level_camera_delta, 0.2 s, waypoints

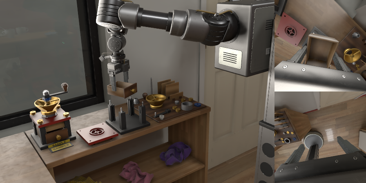R 531 307 1769, 0 100 0, 85 0 52, 110. L -107 480 1397, 0 100 0, 58 0 82, 83. Base. Camera 674, -2 35 94, 100 5 0

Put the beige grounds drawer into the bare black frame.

R500500500 L521503470500533500490 B500500500
